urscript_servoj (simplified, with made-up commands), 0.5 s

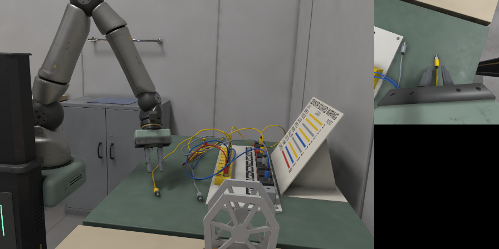R joints 74 16 0 138 -59 35 -48, 30 -368 71, -45 -21 -87, -43 90 0, 24. Torso joints 520. Base. Camera -896 -620 413, 97 16 -21, 17 -98 3
servoj([1.2958, 0.2873, -0.0010, 2.4101, -1.0220, 0.6097, -0.8362])
rq_move(199)
set_torso([0.520])
set_base([0.000, 0.000, 0.0000])

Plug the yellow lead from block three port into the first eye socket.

servoj([1.2080, 0.3663, -0.0519, 2.4194, -1.2010, 0.6632, -0.6042])
